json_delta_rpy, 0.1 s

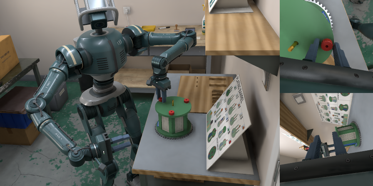R 565 -238 186, 27 96 -1, -1 -1 -100, 30. L 387 111 158, 1 1 -100, -100 6 -1, 34. Base. Camera 1310 -680 905, -71 50 -50, 62 78 -8

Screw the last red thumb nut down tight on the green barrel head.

{"left": {"grip": 0.00}}
